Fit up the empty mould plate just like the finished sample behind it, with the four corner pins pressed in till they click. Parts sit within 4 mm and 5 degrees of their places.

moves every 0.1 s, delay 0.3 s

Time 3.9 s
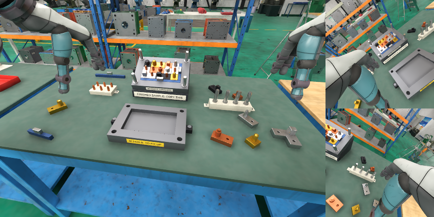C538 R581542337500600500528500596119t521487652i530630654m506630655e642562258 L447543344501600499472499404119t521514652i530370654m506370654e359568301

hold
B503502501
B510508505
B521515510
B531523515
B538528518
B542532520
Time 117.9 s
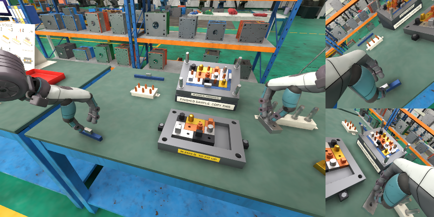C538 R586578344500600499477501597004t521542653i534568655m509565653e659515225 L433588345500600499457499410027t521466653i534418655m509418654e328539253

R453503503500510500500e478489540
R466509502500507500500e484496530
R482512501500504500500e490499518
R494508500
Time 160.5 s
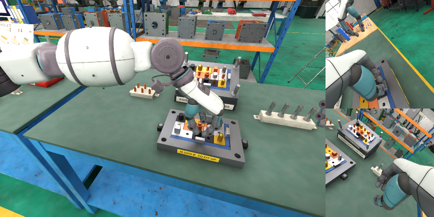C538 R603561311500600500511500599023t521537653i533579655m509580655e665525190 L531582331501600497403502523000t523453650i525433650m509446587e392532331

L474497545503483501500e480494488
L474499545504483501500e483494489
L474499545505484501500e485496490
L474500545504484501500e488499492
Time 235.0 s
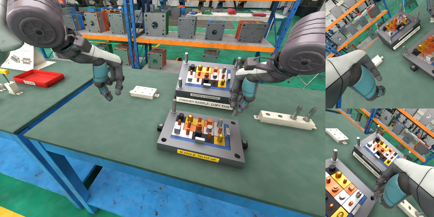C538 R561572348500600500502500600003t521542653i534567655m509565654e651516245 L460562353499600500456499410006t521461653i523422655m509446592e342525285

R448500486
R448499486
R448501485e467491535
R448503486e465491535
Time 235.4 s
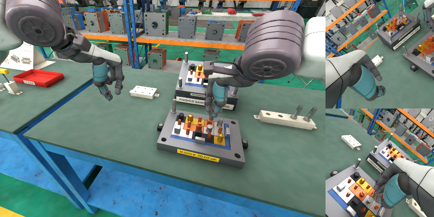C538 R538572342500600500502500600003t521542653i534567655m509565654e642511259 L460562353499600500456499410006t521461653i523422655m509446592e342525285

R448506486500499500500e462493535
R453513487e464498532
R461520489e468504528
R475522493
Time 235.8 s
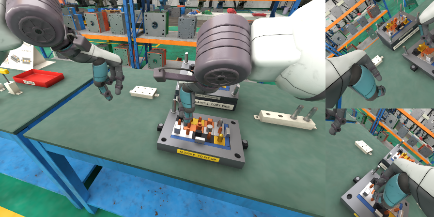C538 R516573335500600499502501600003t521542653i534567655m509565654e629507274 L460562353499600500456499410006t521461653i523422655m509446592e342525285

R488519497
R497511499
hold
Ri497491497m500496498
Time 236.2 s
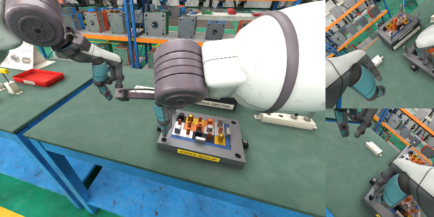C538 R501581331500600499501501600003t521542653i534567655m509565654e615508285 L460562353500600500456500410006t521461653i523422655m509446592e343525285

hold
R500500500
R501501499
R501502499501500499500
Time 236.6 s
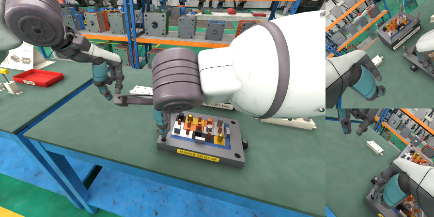C538 R501583331500600500501500600003t521542653i534567655m509565654e614510287 L460562353500600500456500410006t521461653i523422655m509446592e342525285

hold
R500501499501500499500
R500502499501501500500
R500504500
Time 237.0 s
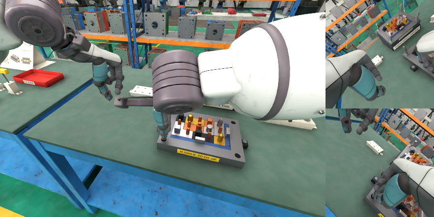C538 R501583331501600500501500600004t521542653i534568655m509565654e614510287 L460562353500600500456500410006t521461653i523422655m509446592e342525285

R500504500
R500504500
R500508500
R500513500e499504502
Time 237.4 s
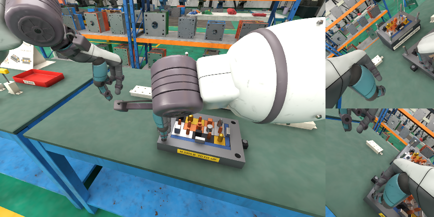C538 R501585331501600501502499600004t521542653i534568655m509565654e614511287 L460562353500600500456500410006t521461653i523422655m509446592e342525285

R501512500e499505502
R501511500e499505502
R501511499
R500513499
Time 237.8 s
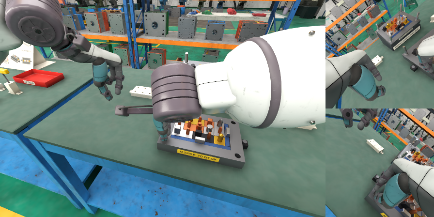C538 R501588331501600502502498600003t521542653i534567655m509565653e614513288 L460562353500600500456500410006t521461653i523422655m509446592e342525285

R500515500
R500515500t501513496i499493497m500496498
hold
hold
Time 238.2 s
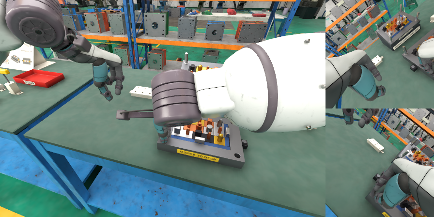C538 R501590331501600502502498600003t521542652i533567655m509564653e614514288 L460562353500600500456500410006t521461653i523422655m509446592e342525286

hold
R500508499
R500503499
R500499500
R500495500
hold
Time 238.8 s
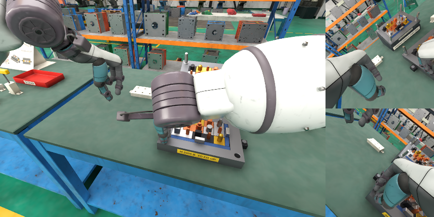C538 R501590331501600502502498600003t521541652i534566654m509564652e614515289 L460562353500600500456500410006t521461653i523422655m509446592e342525286

R499495500
hold
hold
Rt501510497i498494498
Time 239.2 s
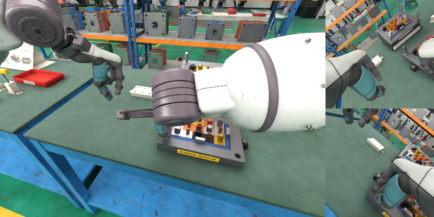C538 R501590331501600501502499600004t521542653i534567655m509565653e614514288 L460562353500600500456500410006t521461653i523422655m509446592e342525285

Rt500503499i499498499m500499499
R500496500t500499500i500501500m500501500
hold
Ri500501500m500501500
Rt500499500i500501500m500501500
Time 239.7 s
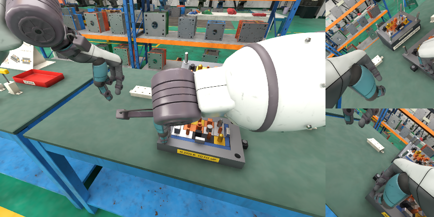C538 R501589331501600501502499600004t521542653i534568655m509565653e614514288 L460562353500600500456500410006t521461653i523422655m509446592e342525285

Rt500497500i500503500m500503500
R500499499t500493500i500510500m500510500
R500490499t500493500i499510499m500515500e499492498
R500481500t500496501i499507500m500511501e500485496
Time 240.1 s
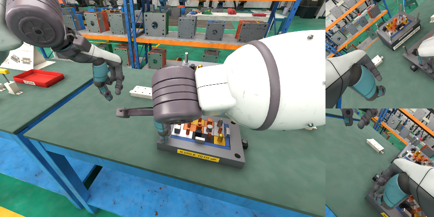C538 R501588331501600501502499600009t521539653i535570655m509567654e614514288 L460562353500600500456500410006t521461653i523422655m509446592e342525285

R499473500t501500500m500504501e501483495
R501468500t501499500i500503500m500502500e502482493
R508465502i500503500m500502500e507481488
R517464505t500499500e516483482
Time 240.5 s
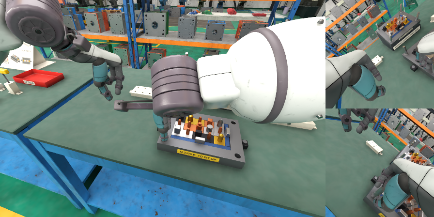C538 R501583331501600501502499600027t521533653i534579654m509581654e614511287 L460562353500600500456500410006t521461653i523422655m509446592e342525285

R533472507t500501500e527491474
R546483510t500501500e538501467
R553493512e540507464
R554499513e538511464
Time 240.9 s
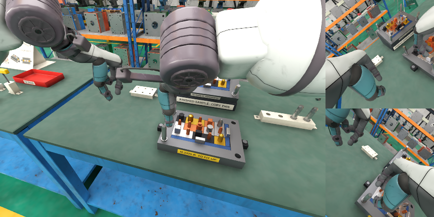C538 R506568332501600502502498600030t522532653i534582655m509582654e618503282 L460562353500600500456500410006t521461653i523422655m509446592e343525285

R553500513e535512464
R553500512e532513464
R553500512e528512465
R554501512499500500500e525512466
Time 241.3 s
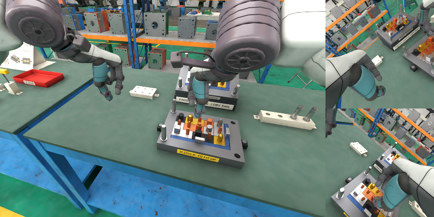C538 R528565337500600501502499600029t522533653i534582655m509583654e633505267 L460562353500600500456500410006t521461653i523422655m509446592e342525285

R554500513e522510467
R553500512e520510468
R553500512e518512470
R553500512e515509472
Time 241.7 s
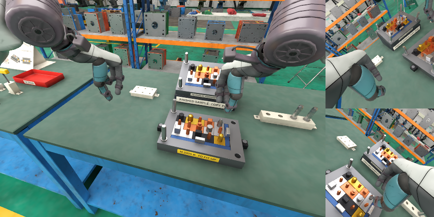C538 R552565343500600500502500600029t522533653i534582655m509583654e646510252 L460562353500600500456500410006t521461653i523422655m509446592e342525285

R553500512e513509474
R553500512e511510477
R553500512e509509480
R553500512500500500500e507507483
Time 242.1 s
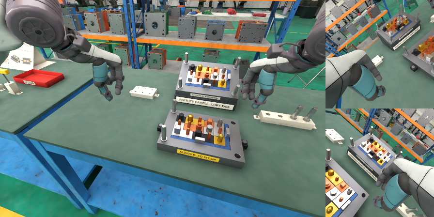C538 R574565348500600500502500600029t522533653i534582655m509583654e654515239 L460562353500600500456500410006t521461653i523422655m509446592e342525285

R553501512e506506485
R553500512e505506487
R553501512e504505489
R552504512e503505492
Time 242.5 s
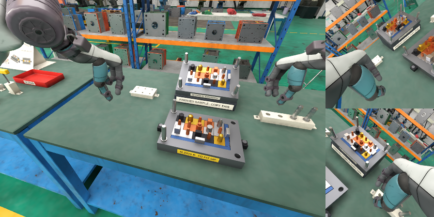C538 R598565354500600500502500600029t522533653i534582655m509583654e658519230 L460562353500600500456500410006t521461653i523422655m509446592e342525285

R549510511
R543516510
R528520506
R513518503500500500500
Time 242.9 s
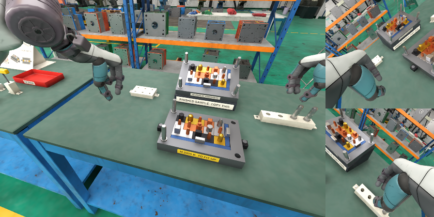C538 R620566359500600500502500600029t522533653i534582655m509583654e660521225 L460562353500600500456500410006t521461653i523422655m509446592e342525285

R503512501
hold
hold
hold
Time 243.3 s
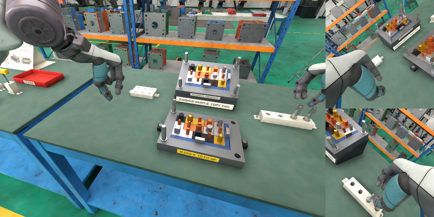C538 R631574361499600499502501600029t522533653i534582655m509583654e660525224 L460562353500600500456500410006t521461653i523422655m509446592e342525285

R500506500
R500512500
R500517500500500499500e500502501
R500518501
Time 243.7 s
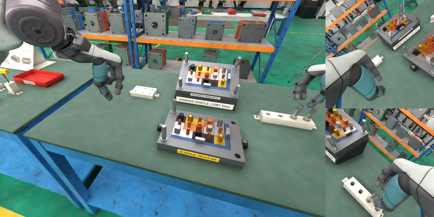C538 R631574361500600500502500600029t522533653i534582655m509583654e660525224 L460562353500600500456500410006t521461653i523422655m509446592e342525285

R500518501
R500519500t500501500i500498500m500499500
R500518500t500504500i500495500m500495500
R501517500i500495500
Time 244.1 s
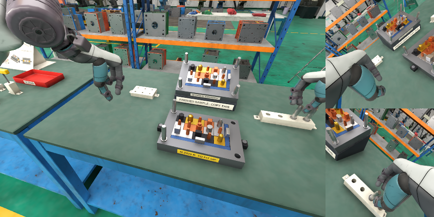C538 R631582362500600500502500600029t522533653i534582655m509583654e661527225 L460562353500600500456500410006t521461653i523422655m509446592e342525285

R500514500t500504500i500495500m500495500
R500511499t499503500i500495500m500495500
Rt499503500i500495500m500495500
R500501500t500503500i500494500m500495500
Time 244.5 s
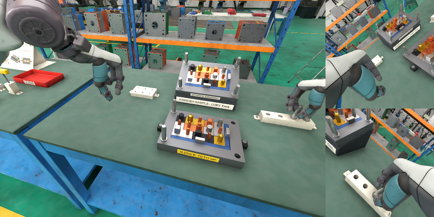C538 R631589362500600500502500600021t522537653i534578655m509578654e661530225 L460562353500600500456500410006t521461653i523422655m509446592e342525285

Rt500504500i500494500m500495500
Rt500499500i500494500m500495500
Ri500494500m500495500
Rt500503499i500498499m500499499
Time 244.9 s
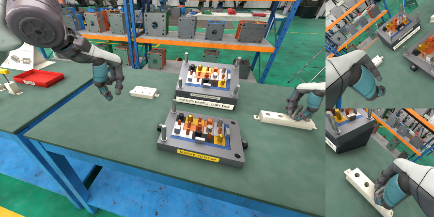C538 R630591361500600500502500600012t521540653i534572655m509572654e661531225 L460562353500600500456500410006t521461653i523422655m509446592e342525285

Rt501509498i499497498m499498498
Rt501515496i498496497m499496497
Rt501510498m500497499
Rt501508498m500497499
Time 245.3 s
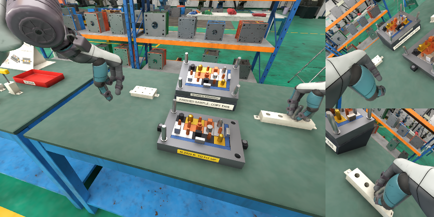C538 R630591361500600500502500600009t521539653i534567655m509569654e661531225 L460562353500600500456500410006t521461653i523422655m509446592e342525285

hold
hold
hold
R501499500
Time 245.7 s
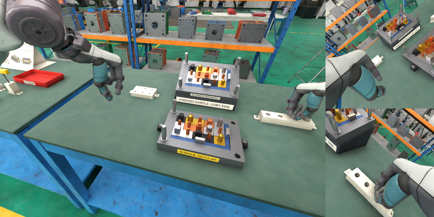C538 R630591361500600500502500600006t521542653i533568654m509569654e661531225 L460562353500600500456500410006t521461653i523422655m509446592e342525285

R501494500e500495499
R500487500e500493499
R498480500e500493499
R495478499e499492501
R483477498t501509498i499494498m500496498
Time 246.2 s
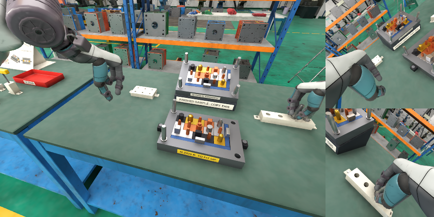C538 R631590361500600500502500600006t521542653i533568654m509569654e661530224 L460562353500600500456500410006t521461653i523422655m509446592e342525285

R468479495t501510497
R457488493t502512497i499493498m500495498
R451493494e497493509
R449498493e495492513
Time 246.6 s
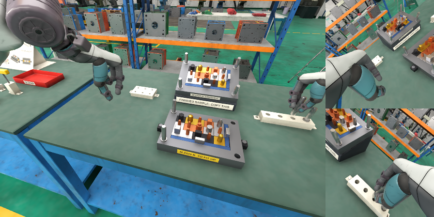C538 R626581361500600500502500600006t521542653i533568654m509568654e660527225 L460562353500600500456500410006t521461653i523422655m509446592e342525285

R450499493e495493514
R450499493e494495515
R449500492499499501500e493496518
R450500493e492495520
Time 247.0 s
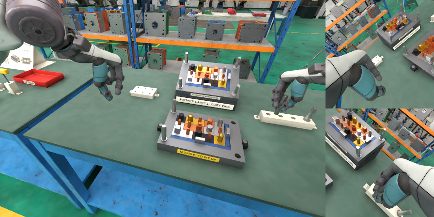C538 R605578357501600500502500600005t521543653i534568655m509569654e659524228 L460562353500600500456500410006t521461653i523422655m509446592e342525285

R450500493e491494522
R453502493e490496523
R458506494e489499522
R471511496e493503516
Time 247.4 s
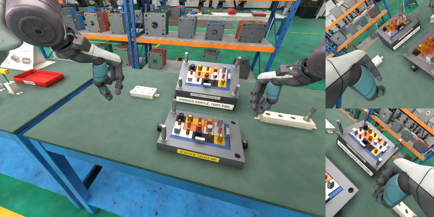C538 R583578354500600499501501600005t521543653i534568655m509569654e656522236 L460562353500600500456500410006t521461653i523422655m509446592e342525285

R484512498e496502509
R495509498
hold
R500500500
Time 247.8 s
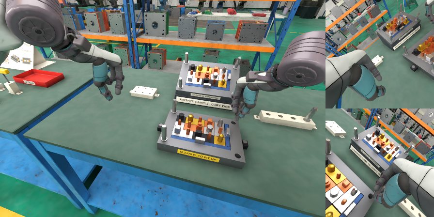C538 R568582352500600499501501600005t521543653i534568655m509569654e652521245 L460562353500600500456500410006t521461653i523422655m509446592e343525285

hold
hold
hold
R500500500502500500500
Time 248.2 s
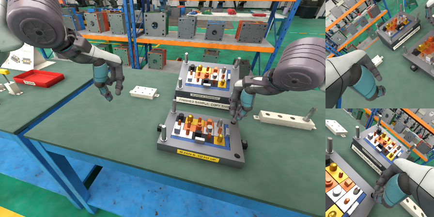C538 R567584352500600499501501600005t521543653i534568655m509569654e652522246 L460562353500600500456500410006t521461653i523422655m509446592e342525285

R499501500503500499500
R499502499502501499500
R499502499502501499500
R499502500
R499503500
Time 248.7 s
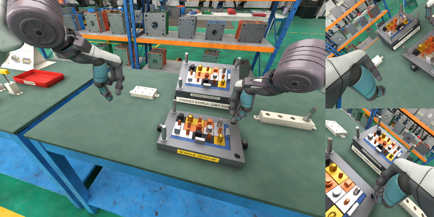C538 R567584352500600501501499600005t521543653i534568655m509569654e652523246 L460562353500600500456500410006t521461653i523422655m509446592e342525285

R500504500t501511497m499494497
R500504500
R500507500
R500511500
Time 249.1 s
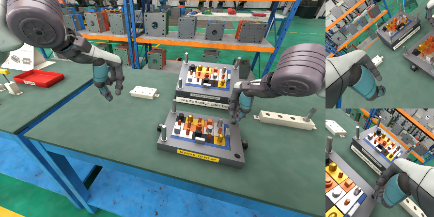C538 R567585352501600503502497600005t521543653i534568655m509569654e652523246 L460562353500600500456500410006t521461653i523422655m509446592e342525285

R500512500
R500512500
R500511500
R501513500
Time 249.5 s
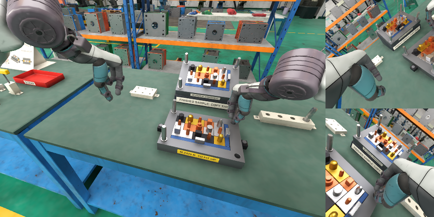C538 R567588352501600503502497600005t521543653i534567654m509568653e652525246 L460562353500600500456500410006t521461653i523422655m509446592e342525285

R501515500
R501516500t502512496i499495498m500497499e500503501
R500513500
hold
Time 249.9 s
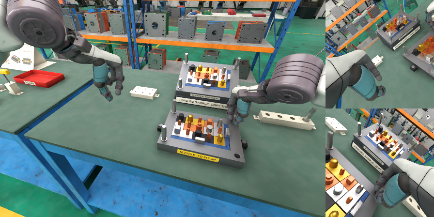C538 R567590352501600504502496600004t521543653i534566654m508568653e652526247 L460562353500600500456500410006t521461653i523422655m509446592e343525286

R501512500499500500500
hold
R501511500
R501508500
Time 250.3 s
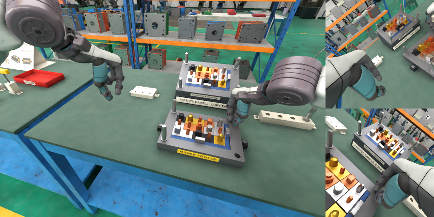C538 R567590352502600504502496600004t521542652i534566654m508567652e652526247 L460562353500600500456500410006t521461653i523422655m509446592e343525286

R501503500
R501499500
R500496500
R500495500
Rm500495499
hold
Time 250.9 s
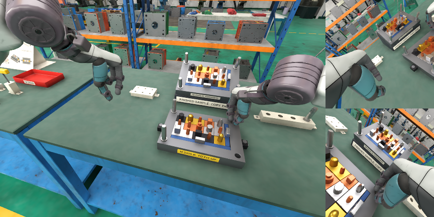C538 R567590352502600503502497600004t521542652i534566654m509568652e652525246 L460562353500600500456500410006t521461653i523422655m509446592e342525285

hold
Rt500506498i499497499m500497498
Rt499500500i500501500m500500499
R500496500t500499500m500501500
R500497500i500501500m500501500
